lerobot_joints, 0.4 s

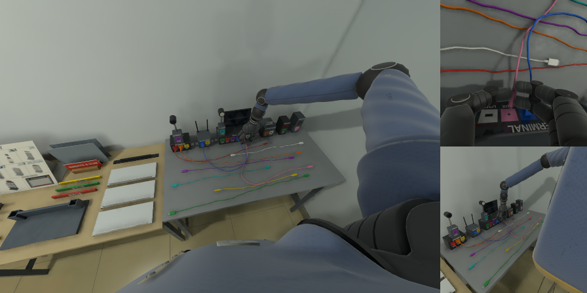R joints 88 48 -117 90 -54 8 39, 779 -340 831, -2 21 -98, -7 98 21, 2, tips 0 -13 158, 15 10 159, -15 11 160. Torso joints 813. Base. Head -12 50. Camera 133 -24 1624, 62 -13 -77, -21 -98 0
{"j1.pos": 88.4, "j2.pos": 47.7, "j3.pos": -117.0, "j4.pos": 90.2, "j5.pos": -54.5, "j6.pos": 7.9, "j7.pos": 38.6, "grip.pos": 1, "thumb_x.pos": 0.0, "thumb_y.pos": -13.3, "thumb_z.pos": 157.8, "index_x.pos": 15.2, "index_y.pos": 10.3, "index_z.pos": 159.4, "middle_x.pos": -15.2, "middle_y.pos": 11.4, "middle_z.pos": 160.1, "t1.pos": 812.8, "forward.pos": 0.0, "left.pos": 0.0, "turn_left.pos": 0.0, "pan.pos": -12.1, "tilt.pos": 50.1}

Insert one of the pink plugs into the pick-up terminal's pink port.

{"j1.pos": 88.3, "j2.pos": 47.5, "j3.pos": -117.0, "j4.pos": 89.8, "j5.pos": -54.4, "j6.pos": 7.9, "j7.pos": 38.4, "grip.pos": 0, "thumb_x.pos": 0.0, "thumb_y.pos": 5.6, "thumb_z.pos": 145.2, "index_x.pos": 15.2, "index_y.pos": -5.4, "index_z.pos": 150.2, "middle_x.pos": -15.2, "middle_y.pos": -6.4, "middle_z.pos": 149.9, "t1.pos": 812.7, "forward.pos": 0.0, "left.pos": 0.1, "turn_left.pos": 0.0, "pan.pos": -12.0, "tilt.pos": 50.1}
